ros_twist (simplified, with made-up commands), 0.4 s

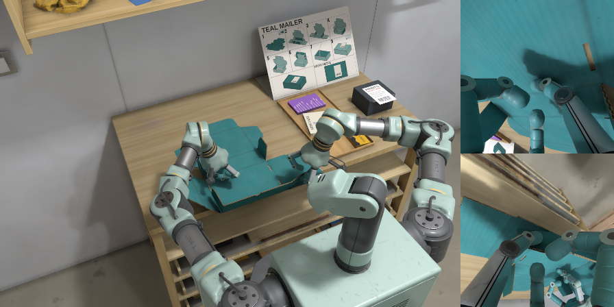R 487 -188 52, 15 25 -96, -10 97 24, 10, tips 0 0 147, 17 10 108, -16 9 108. L 634 21 14, 1 -35 -94, 1 94 -35, 10, tips 0 -2 145, 16 -10 108, -16 -10 108. Base. Camera -318 356 1061, 69 -26 -68, -39 -92 -5

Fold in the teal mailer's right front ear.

right_twist: {linear: {x: 0.052, y: 0.095, z: 0.036}, angular: {x: -0.12, y: 0.31, z: -0.10}}
right_gripper: {position: 0.010}
right_thumb: {thumb_x: 0.000, thumb_y: 0.000, thumb_z: 0.000}
right_index: {index_x: 0.000, index_y: 0.000, index_z: 0.000}
right_middle: {middle_x: 0.000, middle_y: 0.000, middle_z: 0.000}
left_twist: {linear: {x: 0.000, y: 0.000, z: 0.000}, angular: {x: 0.00, y: 0.00, z: 0.00}}
left_gripper: {position: 0.029}
left_thumb: {thumb_x: 0.000, thumb_y: 0.000, thumb_z: -0.002}
left_index: {index_x: 0.000, index_y: 0.000, index_z: 0.000}
left_middle: {middle_x: 0.000, middle_y: 0.000, middle_z: 0.000}
cmd_vel: {linear: {x: 0.000, y: 0.000}, angular: {z: 0.000}}
